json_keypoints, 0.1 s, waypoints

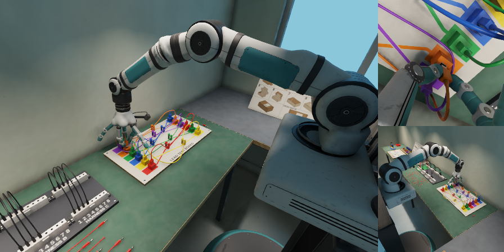R 733 68 825, -9 10 -99, 31 95 6, 78, tips 0 -9 147, 112 -37 129, 6 17 149, -67 92 131, -54 -17 147. Base. Camera 162 532 1367, 41 -74 -54, -85 -52 7
{"arm": {"points": [743.6, 56.7, 944.3, 717.6, 21.9, 822.2, 748.2, 114.8, 828.6], "thumb": [0.0, -8.8, 146.6], "index": [112.2, -37.4, 128.8], "middle": [6.5, 17.0, 149.0], "ring": [-67.0, 92.3, 131.3], "little": [-54.3, -17.4, 146.7]}, "base": [0.0, 0.0, 0.000]}

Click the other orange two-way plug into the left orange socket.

{"arm": {"points": [744.1, 56.6, 940.7, 720.2, 29.0, 819.0, 746.5, 108.0, 824.5], "thumb": [0.0, 0.6, 142.3], "index": [111.1, -35.6, 129.8], "middle": [1.2, 0.8, 141.0], "ring": [-68.6, 94.6, 128.8], "little": [-54.2, -17.4, 146.8]}, "base": [-0.1, 0.3, 0.000]}
